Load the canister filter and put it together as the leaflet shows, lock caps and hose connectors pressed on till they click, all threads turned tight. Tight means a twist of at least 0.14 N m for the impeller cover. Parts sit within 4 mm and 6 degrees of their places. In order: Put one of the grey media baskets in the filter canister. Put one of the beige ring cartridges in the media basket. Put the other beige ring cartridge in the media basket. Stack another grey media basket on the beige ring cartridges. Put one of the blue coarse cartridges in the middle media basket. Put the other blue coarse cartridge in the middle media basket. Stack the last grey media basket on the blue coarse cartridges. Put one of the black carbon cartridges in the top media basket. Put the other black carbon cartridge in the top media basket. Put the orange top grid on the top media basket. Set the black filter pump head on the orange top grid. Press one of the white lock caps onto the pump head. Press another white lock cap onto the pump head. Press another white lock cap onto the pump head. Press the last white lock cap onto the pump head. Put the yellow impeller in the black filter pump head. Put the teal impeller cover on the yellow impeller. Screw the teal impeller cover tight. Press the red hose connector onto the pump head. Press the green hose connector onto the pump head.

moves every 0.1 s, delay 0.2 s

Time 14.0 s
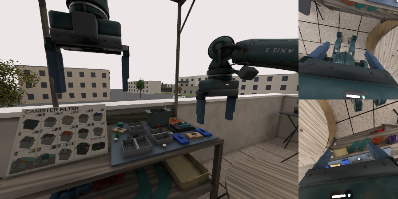C508 R553531329501600500404501471110e600500275 L471506303499600500596501528110e443481240

hold
R500498500 L500499500
R500495500e500495500 L500495500e500495500
R500490500e500489500 L500489500e500489500
R500485500e501484500 L500485500e500483500
R500481500e500481500 L500481500e500481500
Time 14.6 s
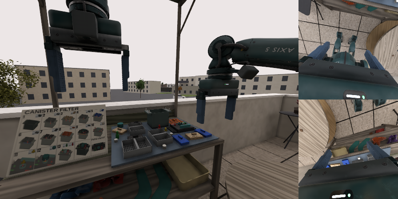C508 R553531329501600500404501471110e600501274 L471505303499600500596501528110e443482240

R500477500e499479500 L500477500e501480502
R500474500e498478500 L500474500e502481503
R500477500e499479500 L500477500e501481502
R500480500e500480500 L500480500e500480500
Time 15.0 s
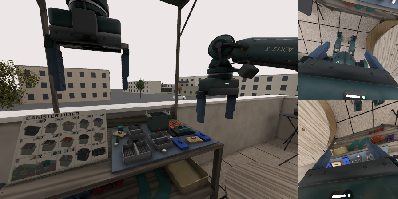C508 R553530329501600500404501471110e600501275 L471504303499600500596501528110e443483241

R500481500e500480500 L500481500e500480500
R500481500e500480500 L500481500e499480499
R500481500e500480500 L500481500e500480500
R500481500e501481500 L500481500e500480500
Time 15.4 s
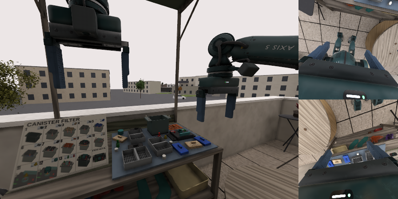C508 R553529329501600500404501471110e599501275 L471504303499600500596501528110e443483241

R500480500e500480500 L500480500e500480500
R500479500e500480500 L500479500e500480500
R500480500e500480500 L500480500e500480500
R500481500e500480500 L500481500e500480500
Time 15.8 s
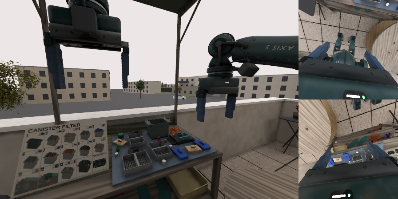C508 R553529329501600500404501471110e599501274 L471504303499600500596501528110e443483241

R500480500e500480500 L500481500e500480500
R500480500e500480500 L500480500e500480500
R500481500e500480500 L500481500e500480500
R500481500e500480500 L500481500e500480500
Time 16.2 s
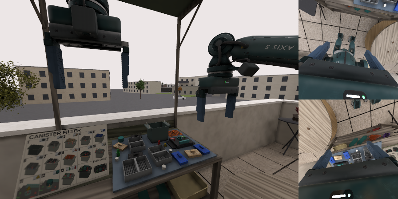C508 R553529328501600500404501471110e599501274 L471504303499600500596501528110e443483241

R500481500e500480500 L500480500e500480500
R500481500e501481500 L500480500e500480500
R500481500e501481500 L500481500e500480500
R500482500e501481500 L500483500e499480499
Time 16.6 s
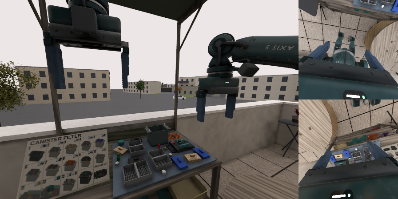C508 R553530328501600500404501471110e599501274 L471504303499600500596501528110e443483241

R500486500e502482500 L500486500e498479497
R500491500e502487500 L500490500e499484498
R500495500
hold
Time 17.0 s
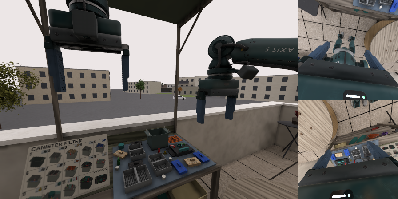C508 R553531329501600500404501471110e600501274 L471505303499600500596501528110e443482241

hold
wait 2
R500500500 B501499501
B503496506
B507492513
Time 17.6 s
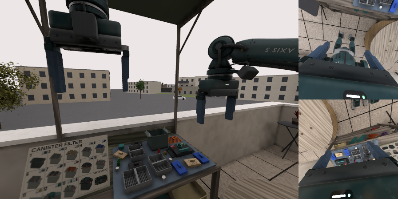C508 R553531329501600500404501471110e600500274 L471506303499600500596501528110e443481240

B511487521
B516483528
B520479535
B523475541
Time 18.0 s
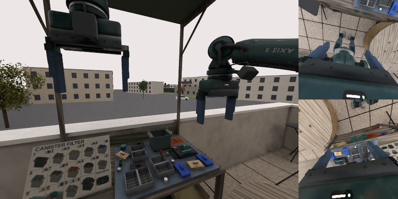C508 R553531329501600501404501471110e600500275 L471505303499600500596501528110e443481241

B525472546
B528469551
B530468554
B532467556
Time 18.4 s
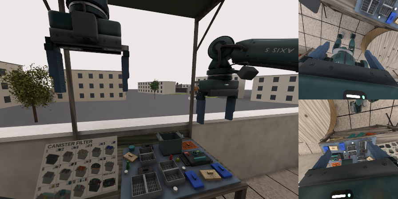C508 R553531329501600500404501471110e600500275 L471506303499600500596501528110e443481240

B533466557
B533465558
B531466557
B530467555
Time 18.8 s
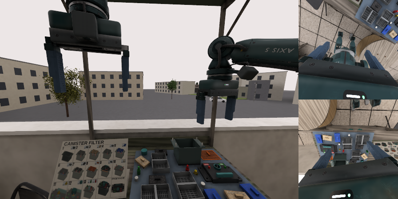C508 R553531329501600500404501471110e600500275 L471505303499600500596501528110e443481240

B529469552
B527472548
B524474543
B521477537
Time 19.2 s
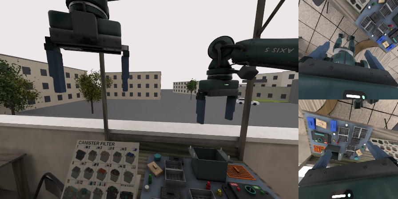C508 R553531329501600500404501471110e600500278 L471505303499600500596501528110e443481241

B517481531
B513486524
B509490517
B505494509
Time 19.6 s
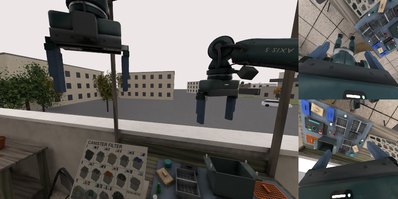C508 R553531329501600500404501471110e600500274 L471506303499600500596501528110e442481240

hold
hold
hold
hold
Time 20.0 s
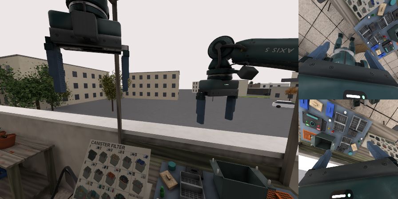C508 R553531329501600500404501471110e600500274 L471506303499600500596501528110e443481240

hold
hold
hold
hold
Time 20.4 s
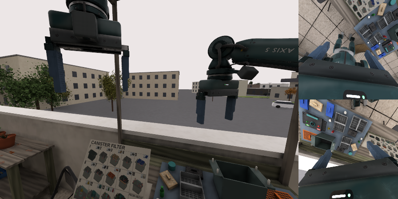C508 R553531329501600500404501471110e600500274 L471506303499600500596501528110e443481240

hold
R504500501500502500500
R510500503501506501500
R516500504502511503500
R523501505502515504500
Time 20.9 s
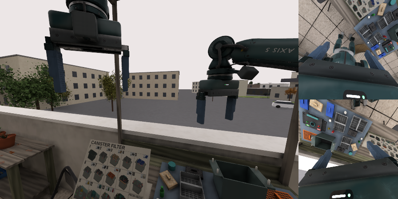C508 R553531329501600500404501473110e600500274 L471505303499600500596501528110e443481240

R530502507502518505500e516511489
R536504508502522506500e518514487
R541507507502526507500e521519487
R544512507501529508500e523524488
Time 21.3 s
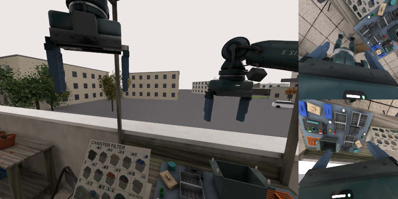C508 R563531331495600504400496494110e606504271 L471505303499600500596501528110e443481240

R545519508499530509500e523528489
R545526508497531510500e523533491
R542532509496532511500e521537494
R536538510494532512500
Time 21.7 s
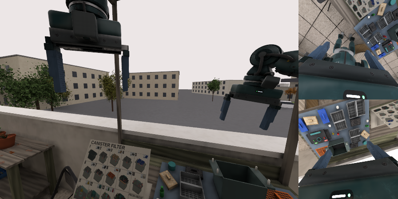C508 R583537334486598510408483536110e616515265 L471505303499600500596501528110e443481240

R529544511492531512500
R520549514490530511500e511542509
R509552517488527509500e507545514
R500551518487524507500e502542521
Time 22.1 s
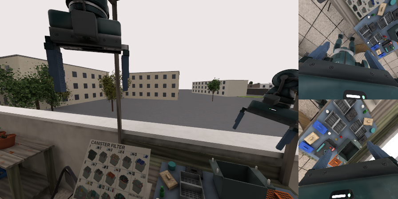C508 R599553338472595512441473576110e624532264 L471505303499600500596501528110e443481240

R490548519486521505500e496538525
R482545520486518503500e492535529
R475540522487515500500e487528532 Le499499499
R468533524488513497500e483522534
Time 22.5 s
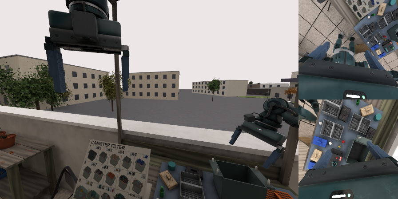C508 R600576346464593506478485596110e625551273 L471505303499600500596501528110e443481240

R463526525490512495500e480514536
R462520523492511493500e478510534
R464512521494510491500e477504532
R465507520496509490500e476498531
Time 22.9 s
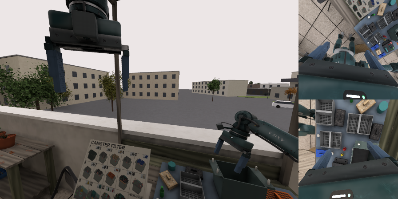C508 R587592356466594496499504600110e618562288 L471505303499600500596501528110e443481240

R468502519498508489500e476495528
R471498517500507489500e477491525
R475495516502507489500e479489521
R479493513503506490500e481488518
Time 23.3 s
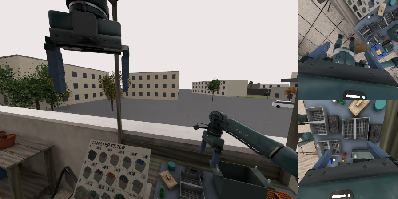C508 R572595366480598493514510598110e607562302 L471505303499600500596501528110e443481240

R483492511503505492500e484489514
R487493509503504493500e487492510
R491495506502504495500e490495508
R494496504502502497500e494496505
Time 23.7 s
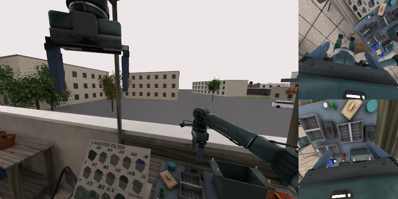C508 R562593372494600497525504597110e599557310 L471506303499600500596501528110e443481240

R497498502501501498500e496496501
hold
R500500500
R500500500
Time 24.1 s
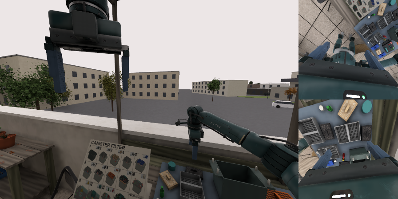C508 R559591374500600500528500596110e596555312 L471506303499600500596501528110e443481240

hold
R500507500500500500460
R500523499500500500460
R501540499500500500460
R502552499500501500460
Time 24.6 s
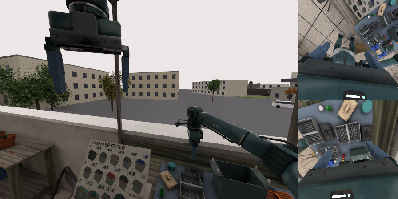C508 R559593374500600500529500596103e596555312 L471506303499600500596501528110e443481240

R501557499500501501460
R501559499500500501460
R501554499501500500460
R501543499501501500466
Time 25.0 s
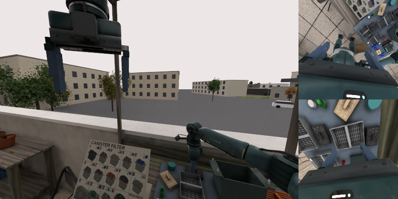C508 R559617373500600500529500596067e598563310 L471506303499600500596501528110e443481240

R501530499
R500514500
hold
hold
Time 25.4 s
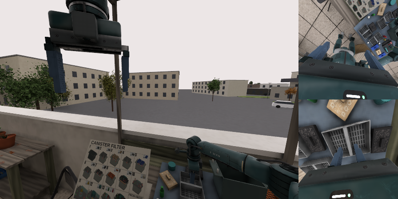C508 R560634373500600500530500595028e598570309 L471506303499600500596501528110e443481240

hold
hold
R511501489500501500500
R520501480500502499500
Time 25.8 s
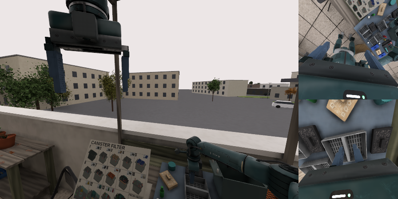C508 R560634373500600500530500595029e598570309 L471506303499600500596501528110e443481240

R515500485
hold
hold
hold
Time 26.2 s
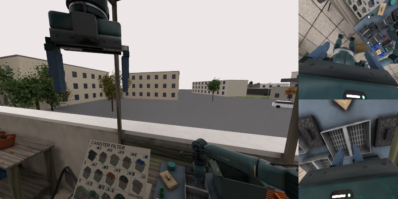C508 R565634367501600501532499595029e604569304 L471506303499600500596501528110e442481241

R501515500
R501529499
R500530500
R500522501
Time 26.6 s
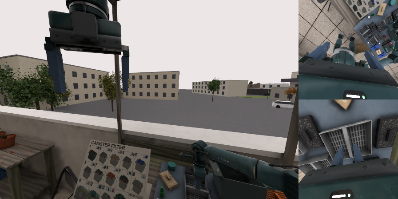C508 R565638367501600500531500595029e603570304 L471506303499600500596501528110e443481240

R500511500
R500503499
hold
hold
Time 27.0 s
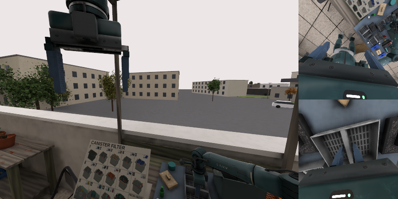C508 R565646367501600500531499595029e602573305 L471506303499600500596501528110e443481240

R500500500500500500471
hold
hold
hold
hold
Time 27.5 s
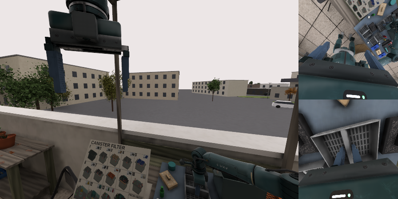C508 R565646367501600500531499595018e602573304 L471506303499600500596501528110e443481240

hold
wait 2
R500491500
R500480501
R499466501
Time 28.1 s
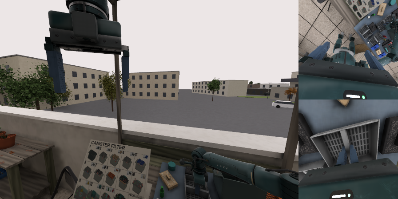C508 R565646367501600500531499595011e602573304 L471506303499600500596501528110e443481240

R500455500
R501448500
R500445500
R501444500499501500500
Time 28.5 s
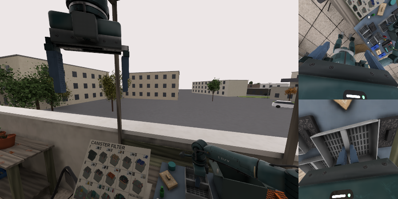C508 R565632367501600501532499595011e604569304 L471506303499600500596501528110e443481240

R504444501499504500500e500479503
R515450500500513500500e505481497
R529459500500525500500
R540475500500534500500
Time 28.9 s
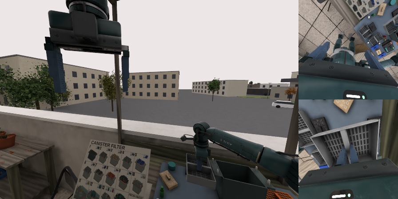C508 R566607368501600500534500594011e605560305 L471505303499600500596501528110e443481240

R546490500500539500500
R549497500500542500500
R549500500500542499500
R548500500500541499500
